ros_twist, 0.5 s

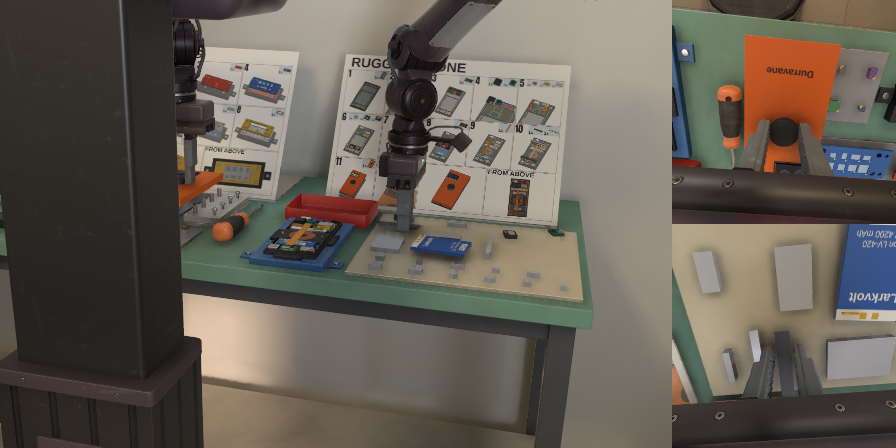R 526 -195 874, 0 0 -100, -100 1 0, 20. L 412 158 952, 0 0 -100, 0 100 0, 28. Base. Camera -723 -377 1283, 92 22 -31, 24 -97 2

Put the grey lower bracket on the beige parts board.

right_twist: {linear: {x: 0.000, y: 0.001, z: 0.002}, angular: {x: 0.00, y: 0.00, z: 0.00}}
right_gripper: {position: 0.020}
left_twist: {linear: {x: 0.000, y: 0.000, z: 0.000}, angular: {x: 0.00, y: 0.00, z: 0.00}}
left_gripper: {position: 0.000}
cmd_vel: {linear: {x: 0.000, y: 0.000}, angular: {z: 0.000}}
